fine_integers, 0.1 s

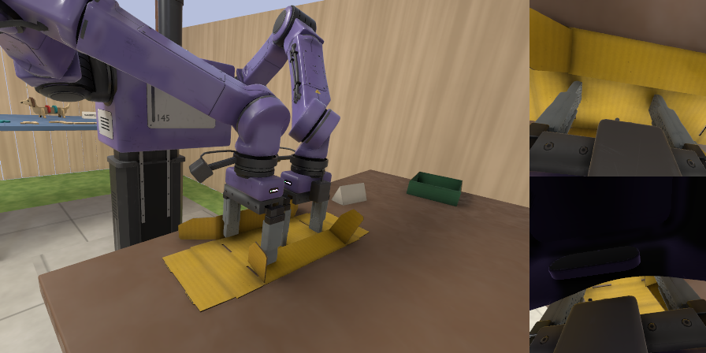R 492 -86 23, 1 0 -100, 100 -9 1, 94. L 512 34 14, 1 0 -100, -12 -99 0, 94. Base. Camera 772 -369 254, -65 71 -27, 72 69 10
49225,-8585,2286,23160,21167,144,9400,51190,3432,1375,-31363,1818,-136,9351,0,0,0

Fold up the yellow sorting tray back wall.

49345,-8650,1315,23304,21372,-271,9400,51292,3463,-34,-31391,1485,-34,9400,16,0,3
